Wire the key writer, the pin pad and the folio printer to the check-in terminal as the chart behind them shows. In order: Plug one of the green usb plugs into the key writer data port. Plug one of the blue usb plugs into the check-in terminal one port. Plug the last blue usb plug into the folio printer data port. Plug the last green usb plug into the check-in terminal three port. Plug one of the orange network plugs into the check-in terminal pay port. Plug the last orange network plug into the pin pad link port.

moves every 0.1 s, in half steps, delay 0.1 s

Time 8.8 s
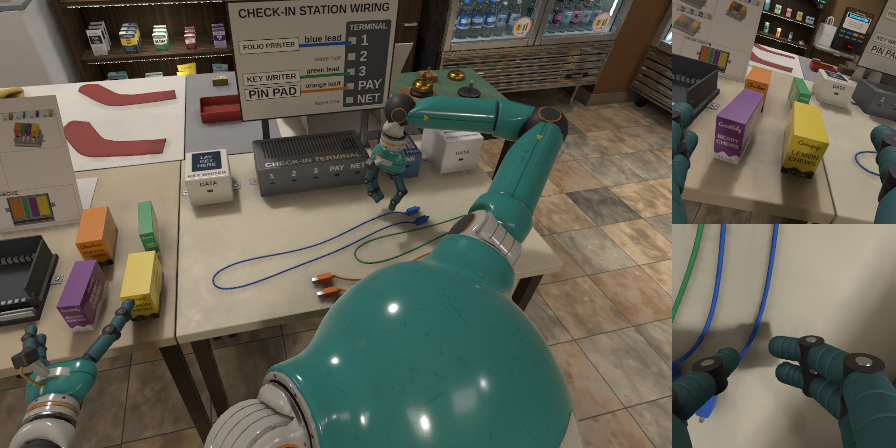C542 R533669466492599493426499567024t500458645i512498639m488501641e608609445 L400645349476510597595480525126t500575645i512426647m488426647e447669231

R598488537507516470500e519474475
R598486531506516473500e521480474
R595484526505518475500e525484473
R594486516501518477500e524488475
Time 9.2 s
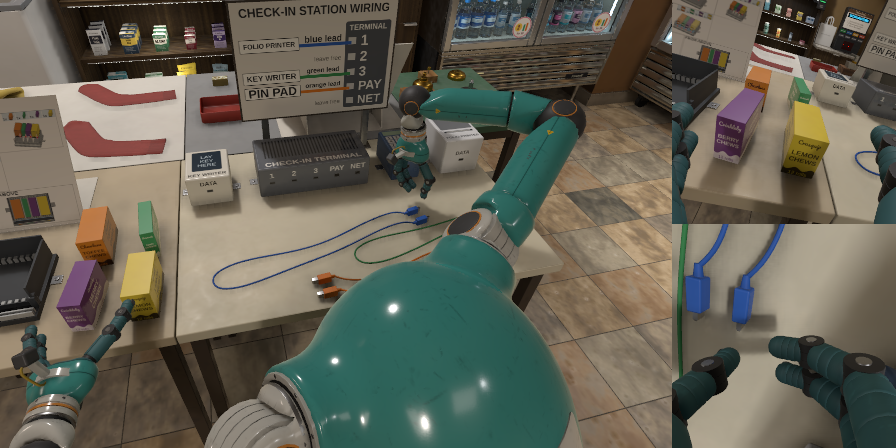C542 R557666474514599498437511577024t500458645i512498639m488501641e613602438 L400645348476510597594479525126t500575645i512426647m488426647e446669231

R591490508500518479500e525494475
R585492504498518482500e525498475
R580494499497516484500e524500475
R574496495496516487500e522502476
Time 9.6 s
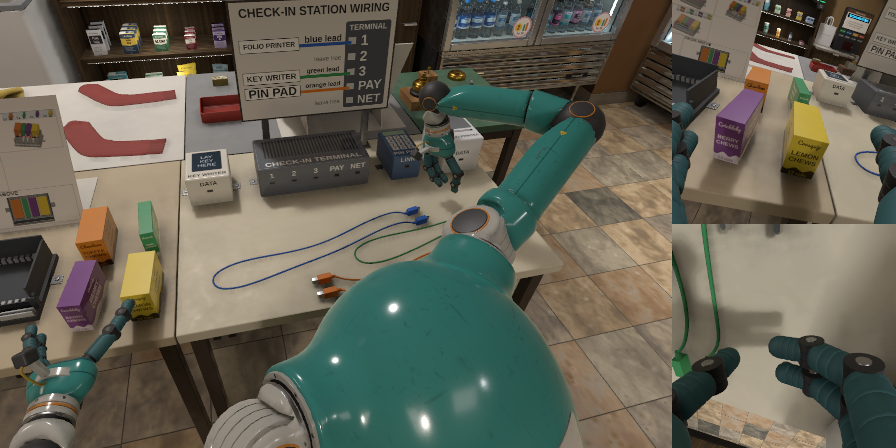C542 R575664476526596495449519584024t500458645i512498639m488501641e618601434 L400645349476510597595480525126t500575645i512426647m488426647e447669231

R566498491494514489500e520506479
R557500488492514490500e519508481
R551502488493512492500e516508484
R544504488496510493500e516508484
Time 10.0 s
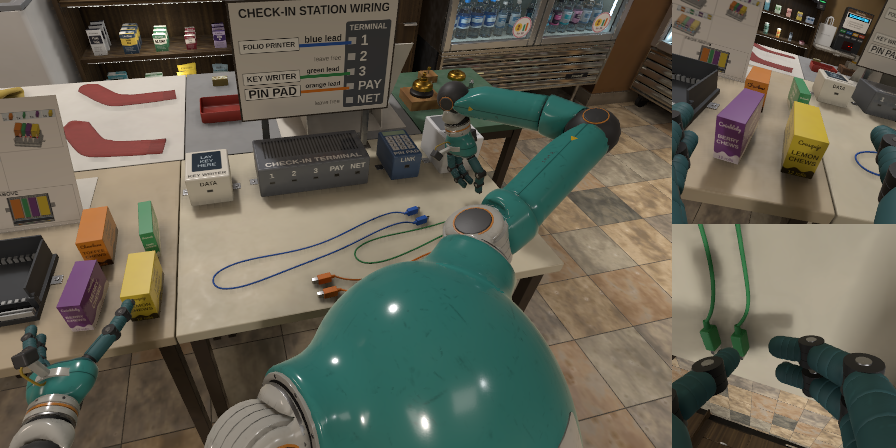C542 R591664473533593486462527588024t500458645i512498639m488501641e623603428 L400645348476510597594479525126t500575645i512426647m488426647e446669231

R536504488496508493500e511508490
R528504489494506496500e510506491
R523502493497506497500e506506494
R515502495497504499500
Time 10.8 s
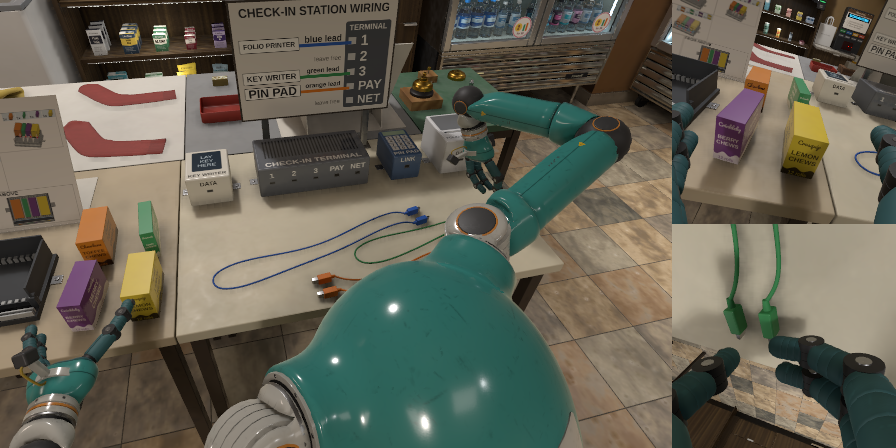C542 R600665469536591479469533589024t500458645i512498639m488501641e626604425 L400645349476511597595480525126t500575645i512426647m488426647e447669231

hold
R497522484500504500500
R497544472500508500500
R499548477500506500500
R499542492
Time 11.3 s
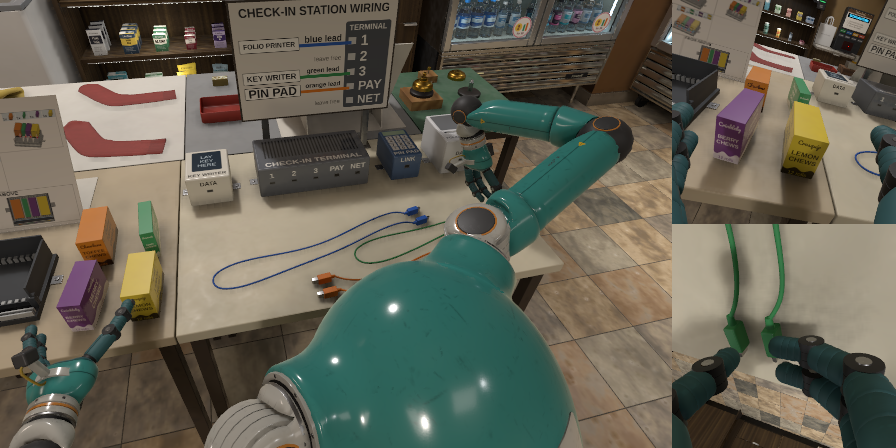C542 R599671466536591477472533590024t500458645i512498639m488501641e626604424 L400645349476511597595480525126t500575645i512426647m488426647e447669231

R499534498
R500526500
R500514500
hold
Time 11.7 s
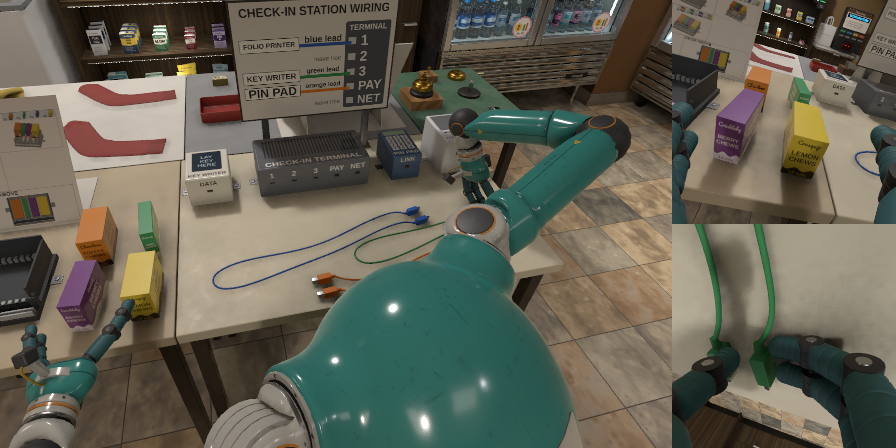C542 R599678465536591477473533590024t500458645i512497638m488501641e626604425 L400645349476511597595480525126t500575645i512426647m488426647e447669231

Ri500501501
Ri500502502
Ri500502503
R500502500i500503503
R500506500i500504503
hold
Ri500506503
Ri500508504
Ri500510504
Ri500511505
R502504499i500512506
R504504501i500512507
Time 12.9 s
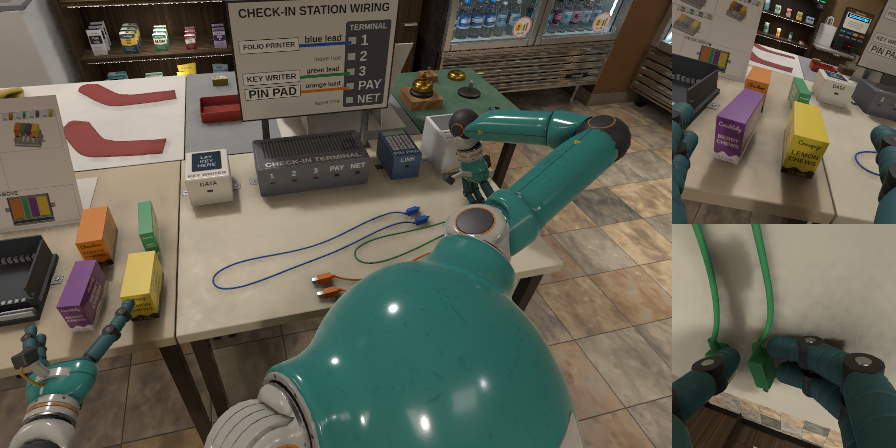C542 R599678465535591477473533590024t500458645i512497638m488501641e626604425 L400645348476510597595479525126t500575645i512426647m488426647e447669231

hold
Ri500510506
Ri500509506
Ri500508506
Rt500510500i500505504m500497498
Rt500515502i500502502
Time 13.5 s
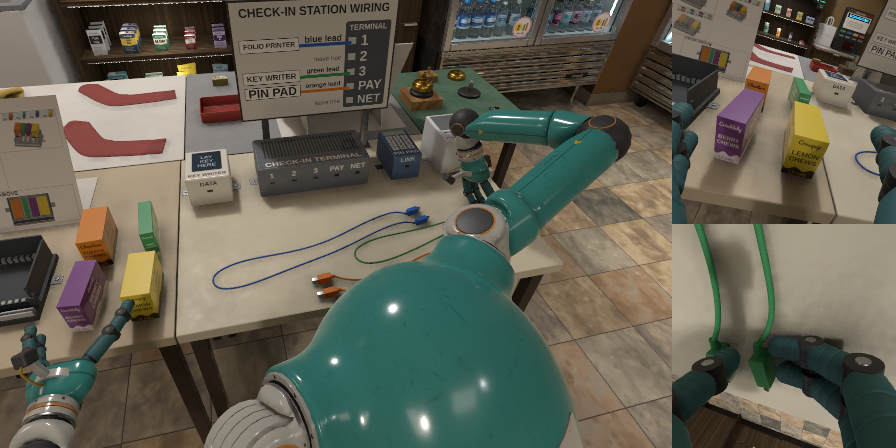C542 R599678465535591477472533590022t500460646i512497639m488500641e626604425 L400646348476510597594479525126t500575645i512426647m488426647e447669231

Rt500514502i500497496m500497498
Rt500515501i500496495
Rt500516499i500496495m500499499
Rt500518498i500498498m500499499
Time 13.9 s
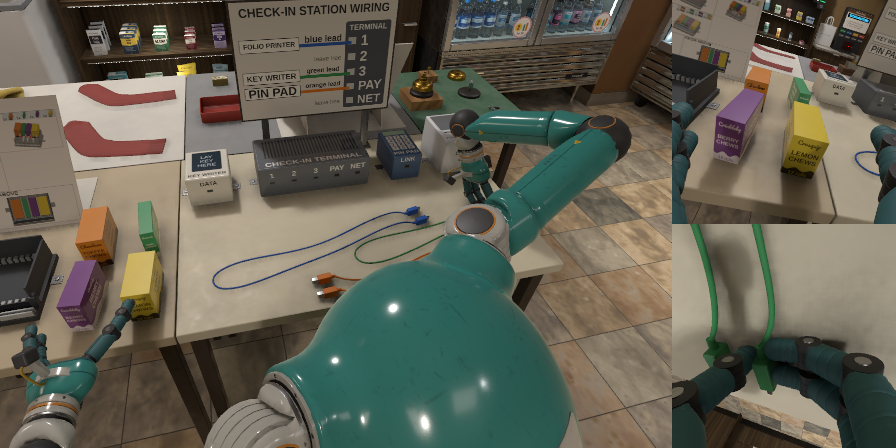C542 R600678465536591477473533590007t500473648i512495635m488499640e626604425 L400645349476510597595480525126t500575645i512426647m488426647e447669231

Rt500518497i500499500m500498498
Ri500498500m500495497
Ri500495499m500492495
Ri500493498m500489494
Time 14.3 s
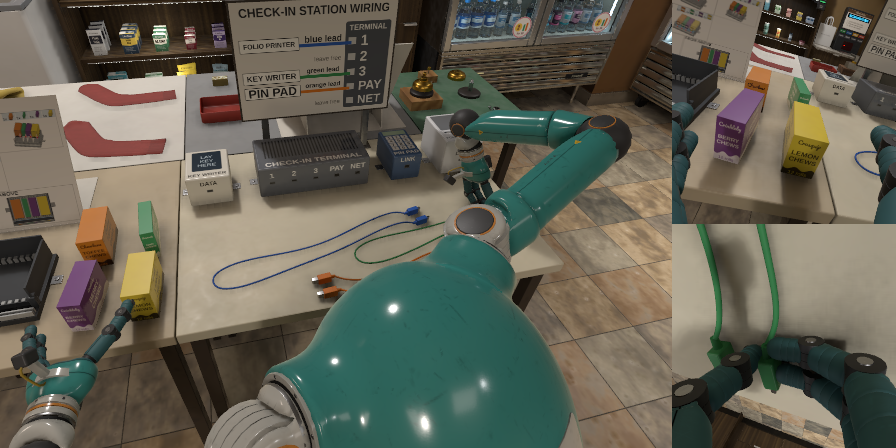C542 R600678465536590477473534590006t500476649i512497637m488501640e626604425 L400645348476510597595479525126t500575645i512426647m488426647e447669231

Ri500491496m500487493
Ri500490495m500487493
Ri500490493m500486492
hold
R501500502e505506496
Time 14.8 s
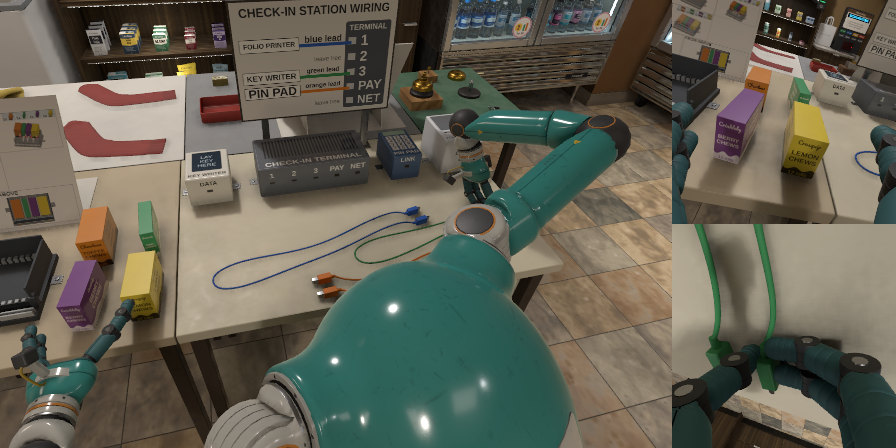C542 R600678465536590477473534590005t500475649i512495637m488499640e626604425 L400645348476510597595479525126t500575645i512426647m488426647e447669231

R501486502
R500466500
R500440500
R500436500
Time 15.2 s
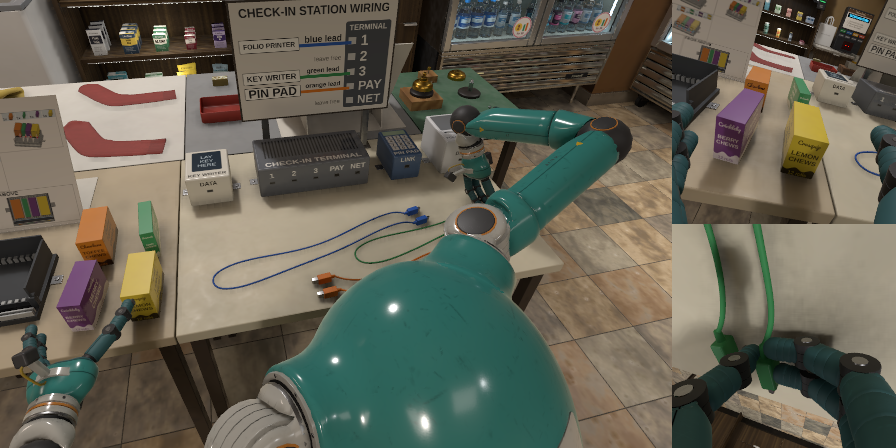C542 R600673465535591477473533590004t500475649i512494637m488498640e627604424 L400645349476511597595480525126t500575645i512426647m488426647e446669231

R501462502
hold
R500500500
hold
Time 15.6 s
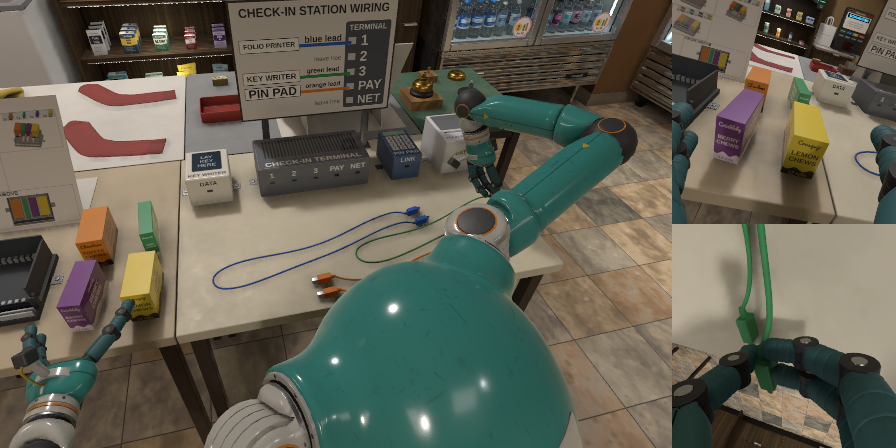C542 R600666466535591477473533590004t500475650i512493636m488498639e627604423 L400645349476511597595480525126t500575645i512426647m488426647e446669231

R501490496
R505464488
R506440481e505476475
R506432479e501464472
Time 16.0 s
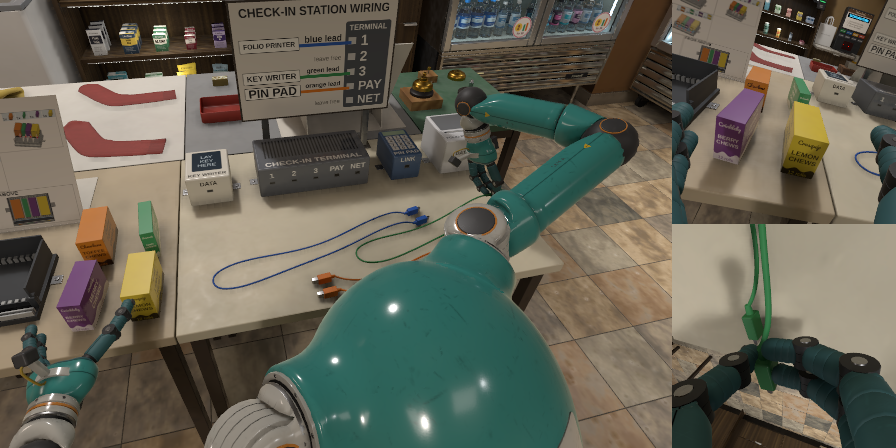C542 R601661464535591477473533590004t500475650i512493636m488498639e628601420 L400645349476511597595480525126t500575645i512426647m488426647e446669231

R505442482e499468477
R503468491
R501492497
hold
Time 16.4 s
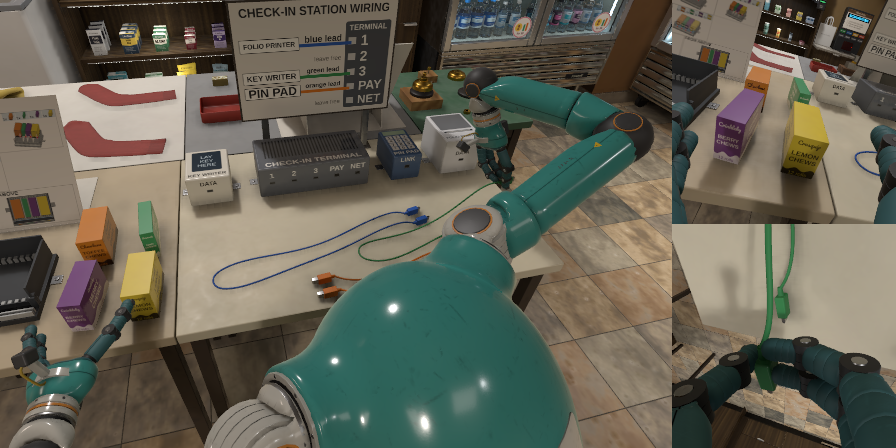C542 R601651461535591478472533590004t500475650i512493636m488498639e628597417 L400645349476510597595480525126t500575645i512426647m488426647e446669231

hold
hold
R498500501
R491504505499504503500
R476510510498512507500e489496516
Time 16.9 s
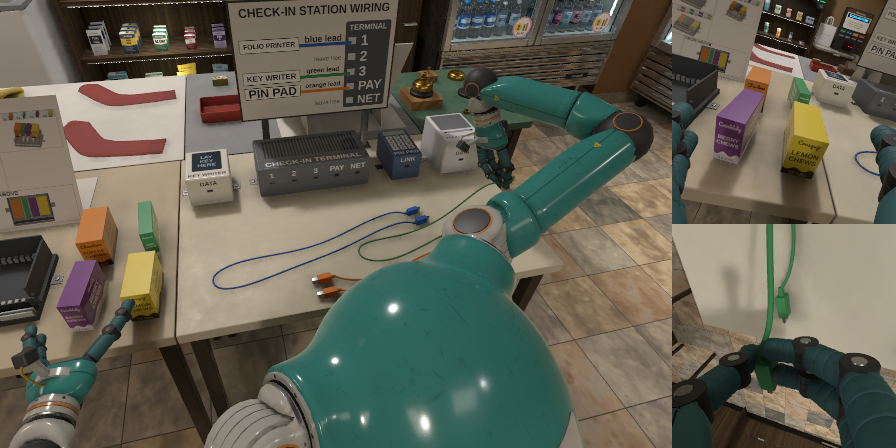C542 R600651461534591477473533590004t500475650i512493636m488498639e628598418 L400645348476510597595480525126t500575645i512426647m488426647e446669231

R459514516496522514500e483494525
R443516519496532520500e478496530
R425518522496542527500e476496531
R409518523498552532500e478496528
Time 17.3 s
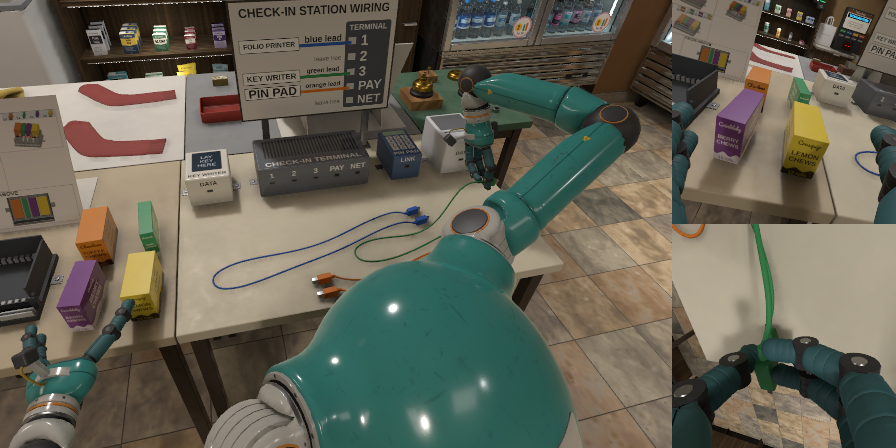C542 R590654464519593470486533593004t500475650i512493636m488498639e625597422 L400646349476511597594479526126t500575645i512426647m488426647e446669231

R396512523502562537500e486494515
R394504522505568536500e496490499
R400498516509566535500e503486484
R409492511512560532500e508482474
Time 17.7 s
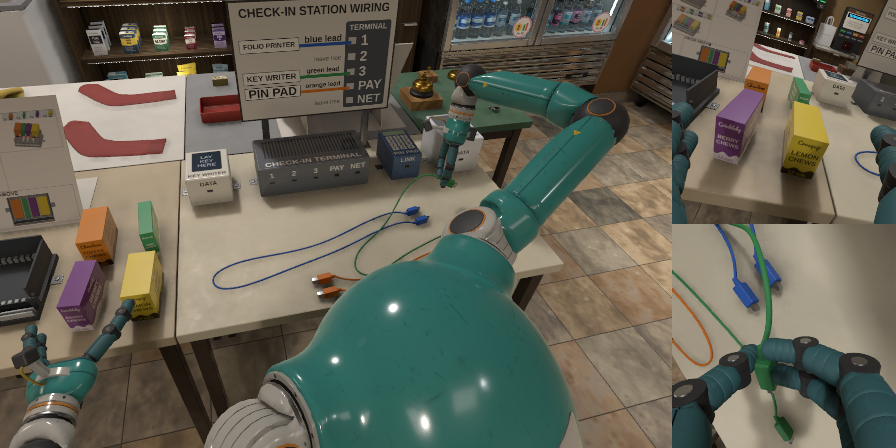C542 R568656470481594472521532592004t500475650i512493636m488498639e621596426 L400645349476511597595480525126t500575645i512426647m488426647e447669231

R416488508515556527500e509480470
R420486507516552524500e508478468
R426486505518548522500
R433484501518542517500
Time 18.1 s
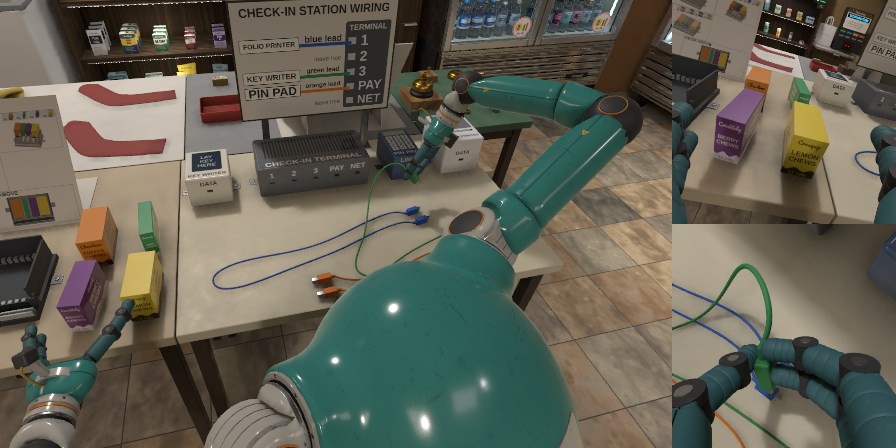C542 R547653473455589499554529579004t500474650i512493636m488497639e623590419 L400645349476511597594480525126t500575645i512426647m488426647e447669231

R439482499517536513500
R449484500514530512500e490472482
R460486498512522511500
R470488499511518507500
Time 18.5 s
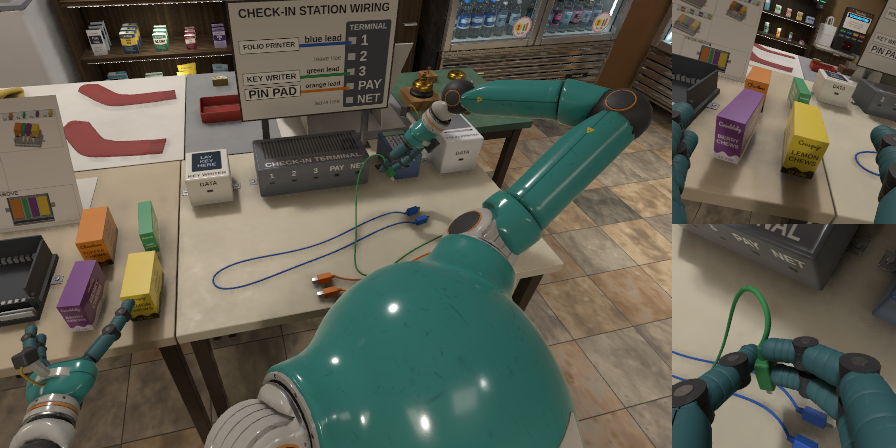C542 R535649474449584519568526568004t500474650i512493636m488497639e621585416 L400645349476511597594479526126t500575645i512426647m488426647e447669231

R477492499508512504500
R485494499505508503500
R491498499
hold
